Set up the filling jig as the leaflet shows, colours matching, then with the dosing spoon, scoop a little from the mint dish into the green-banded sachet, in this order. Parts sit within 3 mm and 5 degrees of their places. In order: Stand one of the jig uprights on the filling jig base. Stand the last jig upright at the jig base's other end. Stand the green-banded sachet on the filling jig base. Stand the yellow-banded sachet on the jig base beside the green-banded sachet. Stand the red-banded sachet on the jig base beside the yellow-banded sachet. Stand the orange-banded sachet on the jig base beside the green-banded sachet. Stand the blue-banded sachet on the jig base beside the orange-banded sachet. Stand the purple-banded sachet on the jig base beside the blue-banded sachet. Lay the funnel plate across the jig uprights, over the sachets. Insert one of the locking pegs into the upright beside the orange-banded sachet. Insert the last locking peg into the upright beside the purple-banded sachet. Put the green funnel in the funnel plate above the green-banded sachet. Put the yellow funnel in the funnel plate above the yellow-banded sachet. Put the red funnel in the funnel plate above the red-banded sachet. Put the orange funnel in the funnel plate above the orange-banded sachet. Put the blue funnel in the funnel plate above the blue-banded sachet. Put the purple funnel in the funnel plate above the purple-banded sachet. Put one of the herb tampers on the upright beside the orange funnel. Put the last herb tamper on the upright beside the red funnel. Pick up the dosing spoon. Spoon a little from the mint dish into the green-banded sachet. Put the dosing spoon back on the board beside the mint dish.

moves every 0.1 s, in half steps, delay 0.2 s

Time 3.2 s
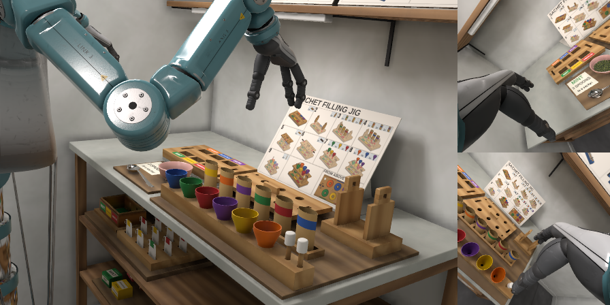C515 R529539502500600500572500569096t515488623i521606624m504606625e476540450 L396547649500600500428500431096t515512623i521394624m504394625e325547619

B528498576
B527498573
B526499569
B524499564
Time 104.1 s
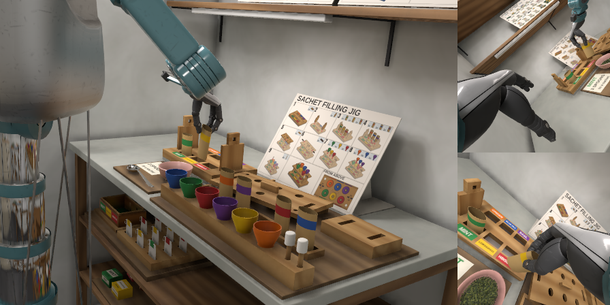C515 R486583623496600505582500557016t515529624i520559626m504562626e484534534 L381566671549586514417551476096t515512623i521394624m504394625e289540608

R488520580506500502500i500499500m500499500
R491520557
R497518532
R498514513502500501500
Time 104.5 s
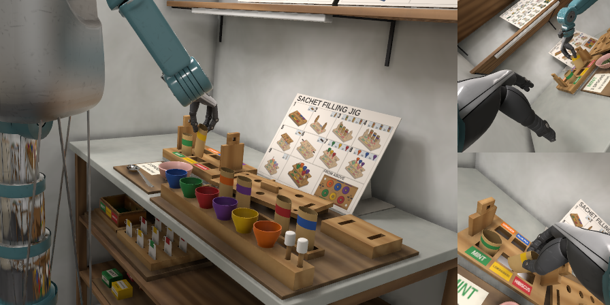C515 R484587640495600508582500557017t515529625i521559626m504562626e478540550 L381566671549586514417551476096t515512623i521394624m504394625e289540608

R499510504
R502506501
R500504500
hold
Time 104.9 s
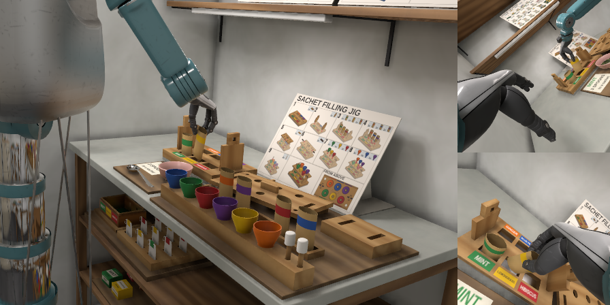C515 R483590643494599508582500557017t515529625i521559626m504562626e476541551 L381566671549586514418551477096t515512623i521394624m504394625e289540608

hold
hold
R499500504497496498500
R497498508493492495500
R495498511489486492500
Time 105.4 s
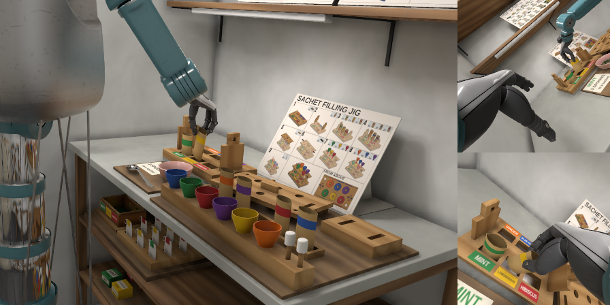C515 R483590642494600508582500557017t515528625i521559626m504562626e476541552 L381566671549586514418551477096t515512623i521394624m504394625e289540608

R491498513488482489500
R492500511490484490500
R494500508490488493500
R497500505
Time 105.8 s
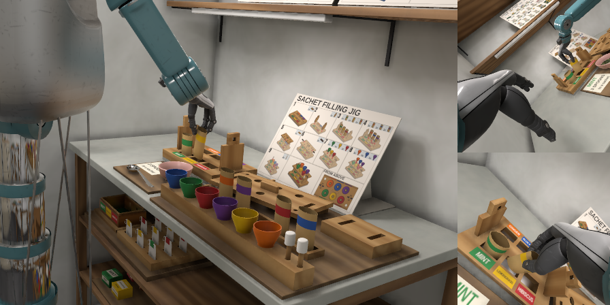C515 R482590645500600500576500565017t515528625i521559626m504562626e477540556 L381566671549586514418551476096t515512623i521394624m504394625e289540608

R498500503497496498500
R499500502
hold
hold
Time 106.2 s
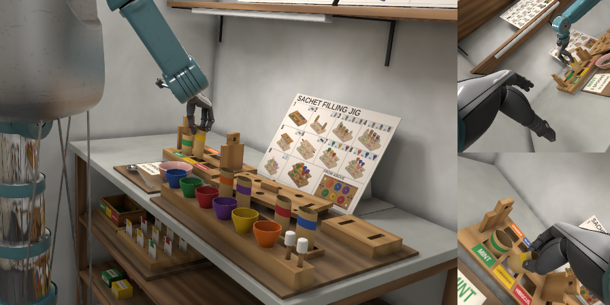C515 R481590645503600496572500569017t515528625i521559626m504562626e477539558 L381566671549586514418551477096t515512623i521394624m504394625e289540608

R500504503500498500500
R499510504497496500500
R499514504
R500516500e502498504
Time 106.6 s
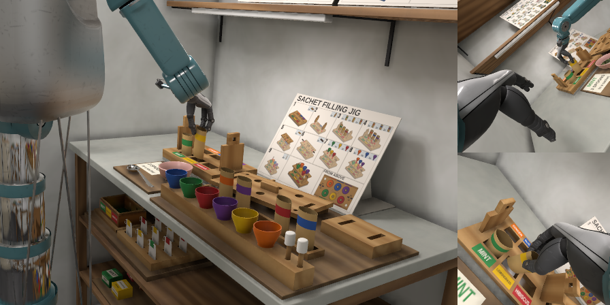C515 R481591646503600495571501570017t515528625i521559626m504562626e476539558 L381566671549586514418551477096t515512623i521394624m504394625e289540608

R502510497498500499500
R502504497497500498500
R499508502493500495500
R494516508490500493500
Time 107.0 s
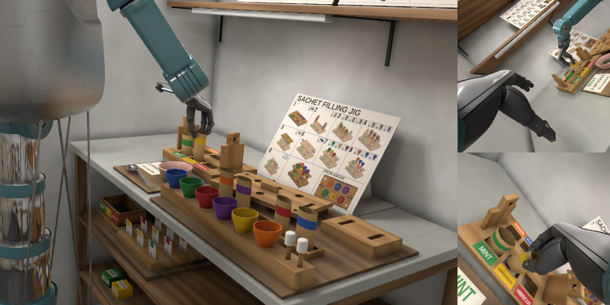C515 R482593646504600494571502570017t515528625i521559626m504562626e477539559 L381566671549586514418551477096t515512623i521394624m504394625e289540608

R493522510492500494500
R494526508493500495500
R497524505
R498516503498500496500
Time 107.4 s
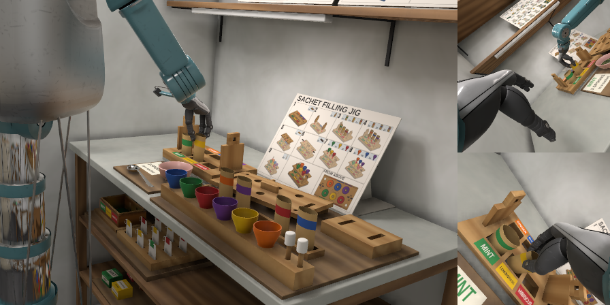C515 R481597647508599487571503570017t515528625i521559626m504562626e473540564 L381566671549586514418551476096t515512623i521394624m504394625e289540608

R499510502
hold
hold
hold
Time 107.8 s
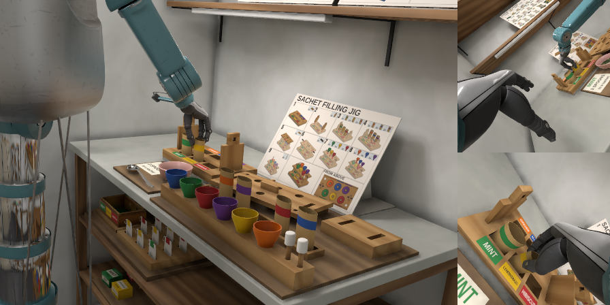C515 R481600647510599486571503570017t515528625i521559626m504562626e472540565 L381566671549586514418551477096t515512623i521394624m504394625e289540608

Rt500501500m500499500
Rt501500500i500499500m500499500
Rt500499500i500501500m500501500
Rt500498500i500502500m500502500
Rt500498500i500503500m500503500
Rt500497500i500504500m500503500
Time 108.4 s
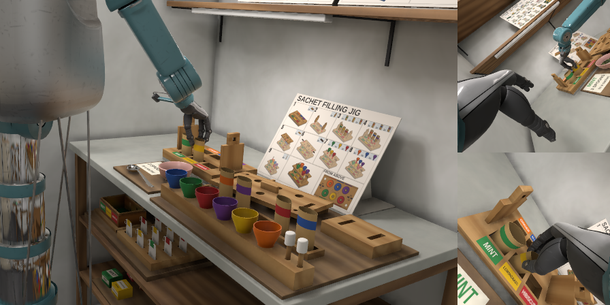C515 R480600647510599486571503570020t516527625i521560626m504563626e472540565 L381566671549586514418551477096t515512623i521394624m504394625e289540608

Rt500493500i500511500m500508500
Ri500512499m500509499
Rt500496499
Ri500504500
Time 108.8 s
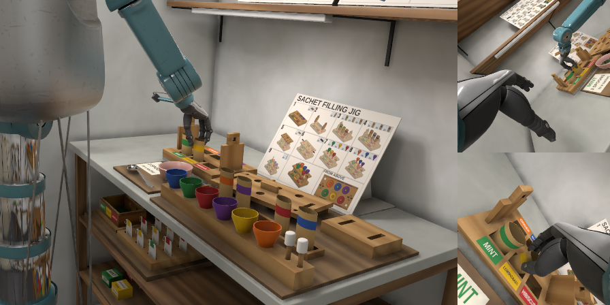C515 R481600647510599486571503570034t516521625i521570626m504571626e472540565 L381566671549586514418551477096t515512623i521394624m504394625e289540608

Rm500501500
hold
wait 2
R500480500
R501458496t500498501i500502500m500502500
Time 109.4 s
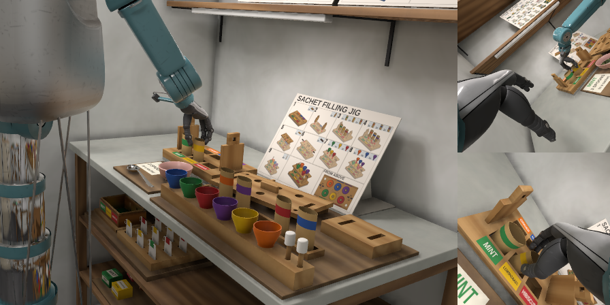C515 R481600647510599486571503570039t516520624i521574626m504574625e472540565 L381566671549586514418551477096t515512623i521394624m504394625e289540608

R507446466502502501500
R514450432500504503500m500501500
R522468407502506501500
R525488393503508502500e545478402
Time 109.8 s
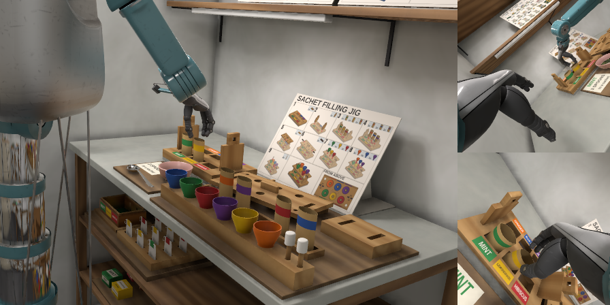C515 R482590640509599487572502569042t515518625i521576626m504576625e477539558 L381566671550586514418551477096t515512623i521394624m504394625e289540608

R528500388503508502500
R533502388503508502500
R537504389502508501500
R540504391502508501500
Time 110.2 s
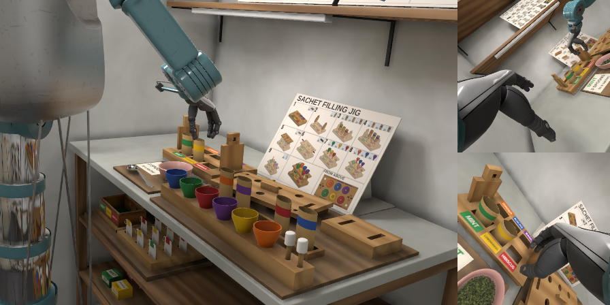C515 R488588617507599490576501565042t515518625i521576626m504575625e486533535 L381566671550586514418552477096t515512623i521394624m504394625e289540608

R545502392502506501500
R547502396503506502500e541400426
R546502405503506502500e538396446
R545502412502508501500e536396469
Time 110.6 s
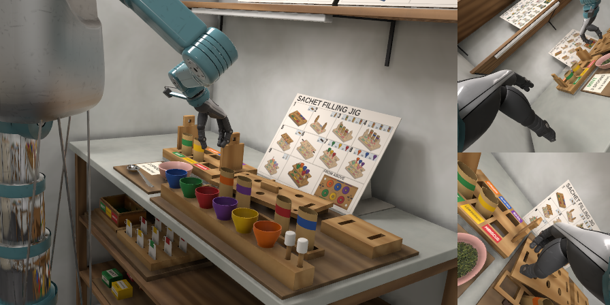C515 R497589594506600492579500561042t515518625i521576626m504575625e494515516 L381566671550586514418552477096t515512623i521394624m504394625e289540608

R542502420500506503500e521414471
R540504423500506503500e488454445
R542504420502506501500e456486420
R551502411503506500500e424510399
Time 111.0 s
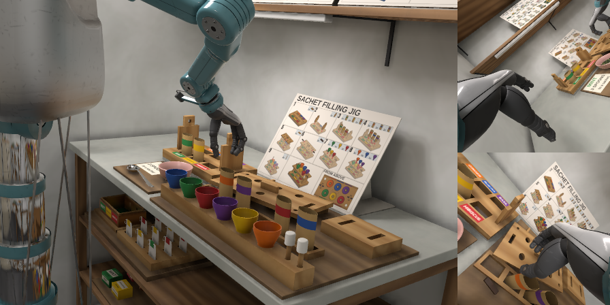C515 R506589577503600494582501558042t515518625i521576626m504575625e498498507 L381567671550586514418551476096t515512623i521394624m504394625e289540608

R558502401503506500500e394530393
R559502397502508501500e384538405
R559502397502508501500e395536433
R557502399503508500500e416524455
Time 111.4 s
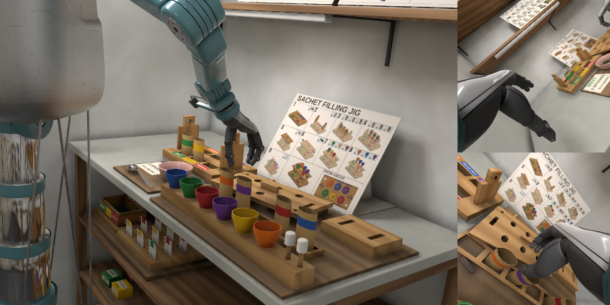C515 R517590557502600496584501554042t515518625i521576626m504575625e478502486 L381566671550586514418552477096t515512623i521394624m504394625e289540608

R559502400503508500500e438514470
R559504400503506500500e456512483
R557504403504506501500e473508490
R549506414502506501500e488504496
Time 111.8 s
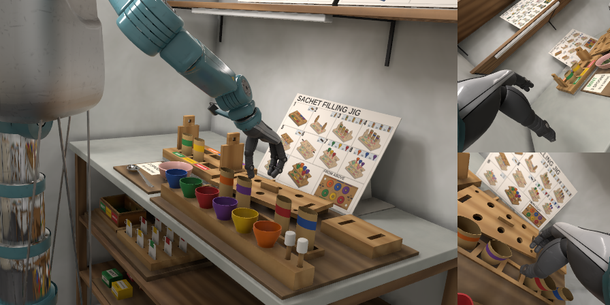C515 R530590536501600498587500549042t515518625i521576626m504575625e464506479 L381566671549586514418551477096t515512623i521394624m504394625e289540608

R539508432502504501500e500502500
R526510457500502500500e500506503
R512512479500502500500e499512504
R505512493e498516506
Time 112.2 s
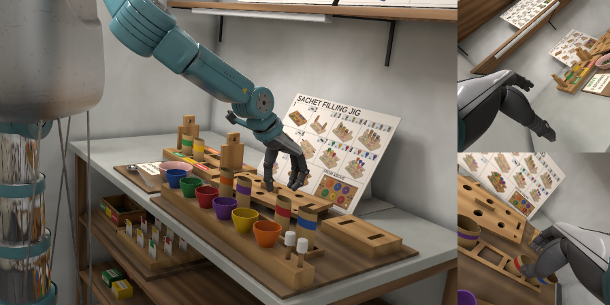C515 R538592521500600500589500546042t515518625i521576626m504575625e464506479 L381566671549586514418551476096t515512623i521394624m504394625e289540608

R501508498e492516504
R500504500
hold
hold
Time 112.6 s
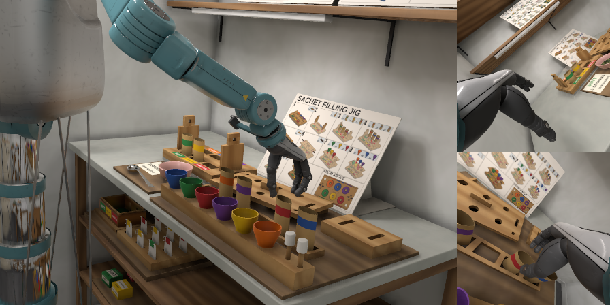C515 R539593520500600501589500546042t515518625i521576626m504575625e463509480 L381566671549586514418551477096t515512623i521394624m504394625e289540608

hold
R500512500e493520507
R500526500500502500500e485538514
R500532500e483544517
R500530497498502499500e486540517
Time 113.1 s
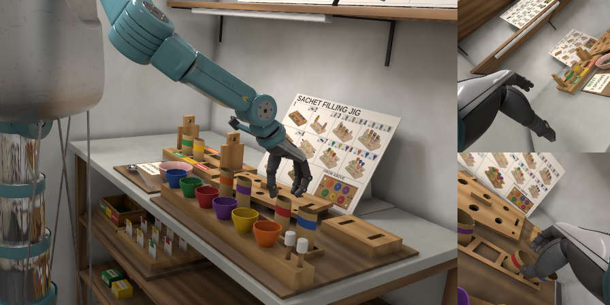C515 R539595520500600500589500545042t515518625i521576626m504575625e461513481 L381566671549586514418551477096t515512623i521394624m504394625e289540608

R500518500e492524511
R500506500e497510505
hold
Rt500505500i500497500m500497500
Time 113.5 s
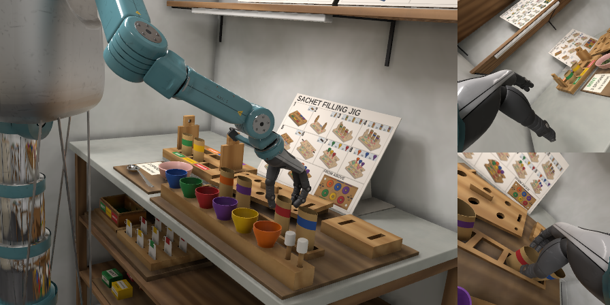C515 R539600520500600500590500544042t515518625i521576626m504575625e459519484 L381566671549586514418551477096t515512623i521394624m504394625e289540608

Rt500510500i500491500m500491500
Rt500512500i500488500m500488500
Rt500510498i500494499m500497499
Rt500502500i500498500m500498500
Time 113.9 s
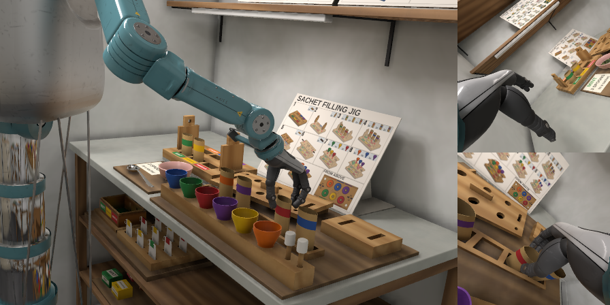C515 R539600520500600500590500544031t516524625i521570626m504570626e459519484 L381566671549586514418551477096t515512623i521394624m504394625e289540608

Rt500509497i500493498m500496498
Rt502521493i500483495m500490497
Rt504533486i499477491m500487495
Rt504533486
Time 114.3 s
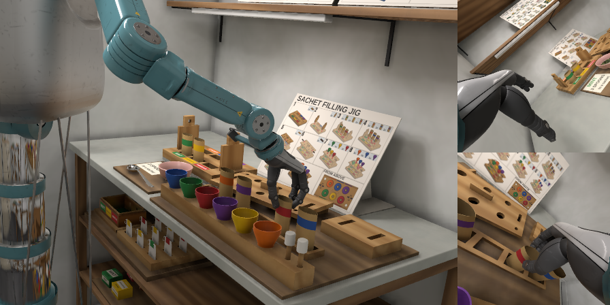C515 R539600520500600500590500544021t515529624i521565625m504566625e459519484 L381566671549586514418551477096t515512623i521394624m504394625e289540608

Rt503531487
Rt503526489i500481493m501491497
Rt502522491i500483494m501493497
Rt502517494i500487496m500495498
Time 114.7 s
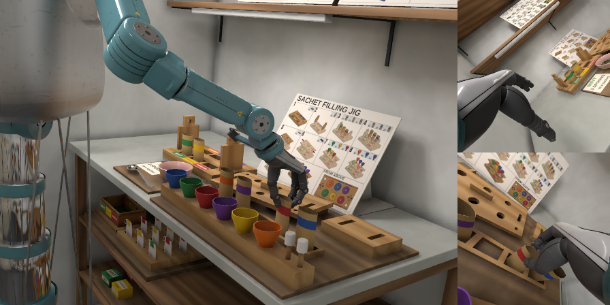C515 R539600520500600500590500544012t516535623i520562624m504562624e459519484 L381566671549586514418551477096t515512623i521394624m504394625e289540608

R500498500t501511496i500491497m500497499
R500482500t501508497i500493498m500498499e490502497
R499460502t501505499i500495499m500499500e479504495
R496434509t501505499i500496499e466510496
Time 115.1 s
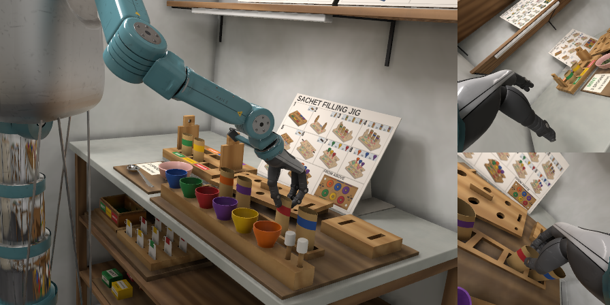C515 R539600520500600500590500544013t515534623i521562625m504562624e458519484 L381566671549586514418551476096t515512623i521394624m504394625e289540608

R490416517e460520501
R480412535502498501500t501507498e460530508
R468418551t501509498i499494498m500497499e471520506
R460434570502498501500e483510503
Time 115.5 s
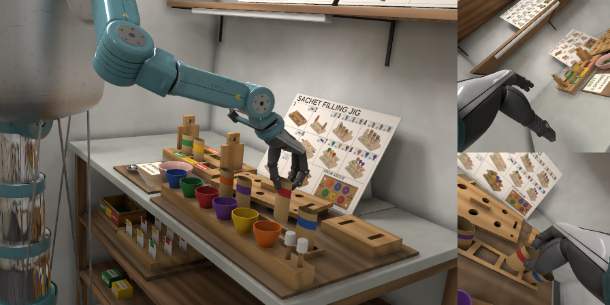C515 R537585523500600500590500545016t515532624i521562625m504563625e450523484 L381566671549586514418551477096t515512623i521394624m504394625e289540608

R455452581503496502500e493510507
R450468587
R448476591503496502500
R446486594503496502500t501508498i500495499
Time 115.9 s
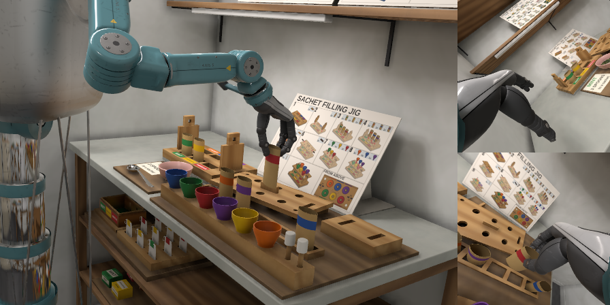C515 R529572538500600502588500547016t515531624i521562625m504563625e448526486 L381566671549586514418551477096t515512623i521394624m504394625e289540608

R446492594503496502500
R447496595502496501500t501507498
R448500593502496501500m500498500
R447502592503496502500t501506499i500496499
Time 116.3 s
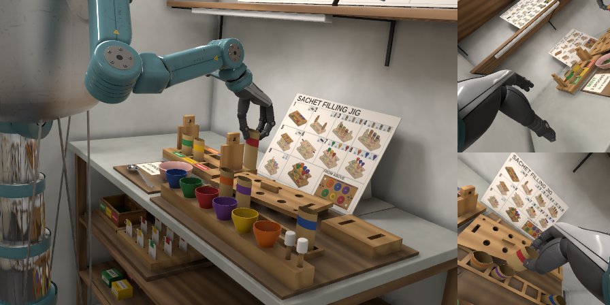C515 R517569558499600503587500549016t515531624i521563625m504563625e448533492 L381566671549586514418551476096t515512623i521394624m504394625e289540608

R446502594502496504500
R446502594502494504500t501505499
R448500593503494502500t501504499i500497499m500499499
R450502594503496502500t501503499i500498499
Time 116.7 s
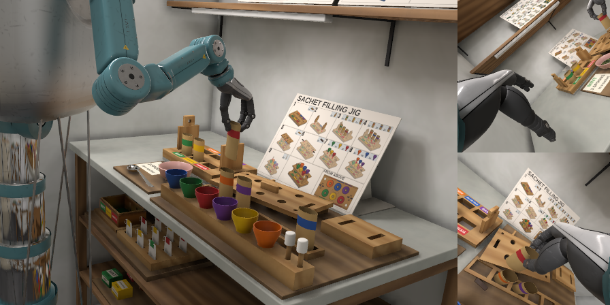C515 R505569578497600504586500551017t515531625i521563625m504563625e451541504 L381566671549586514417551476096t515512623i521394624m504394625e289540608

R453502597503496502500t500502500
R459502599503496502500t500503499i500498500m500499500
R467502602503496502500t500507498i500496499m500498500
R483504603503496502500t501509498
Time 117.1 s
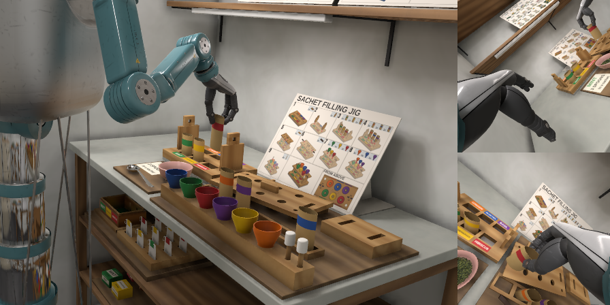C515 R495570599495600506584500554019t516529625i521563625m504563625e453548520 L381566671549586514417551476096t515512623i521394624m504394625e289540608

R499512602503496502500t501508498i499495499
R509540585t501507498e514504564
R512568563503498500500
R510578534503498500500t500505499i500496499
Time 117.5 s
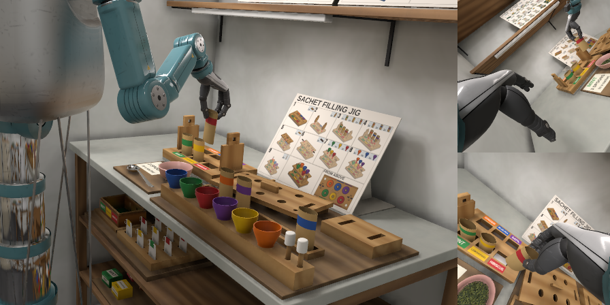C515 R492572620494599508583501556018t516530624i521563625m504563626e457550538 L381566671549586514417551476096t515512623i521394624m504394625e289540608

R505570513t500504499
R502550501
R498530499t500504499i500497499
R500516500
